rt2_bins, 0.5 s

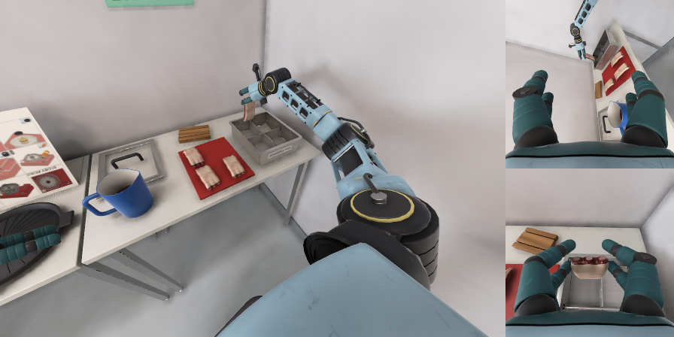R 694 -531 215, 83 -12 -54, -14 -99 0, 35, tips 19 -27 130, 19 24 130, -19 34 131, -19 -34 131. L 417 107 341, 23 -95 -22, -34 13 -93, 112, tips 19 66 131, 19 -66 131, -19 -66 131, -19 66 131. Base. Camera 115 -54 534, 52 -45 -72, -65 -76 0

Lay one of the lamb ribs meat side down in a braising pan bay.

0 128 75 127 125 117 123 176 128 128 128 128 128 128 128 128 128 128 128 128 128 128 128 128 128 128 0 128 128 128 128 128 128 128 128 128 128 128 128 128 128 128
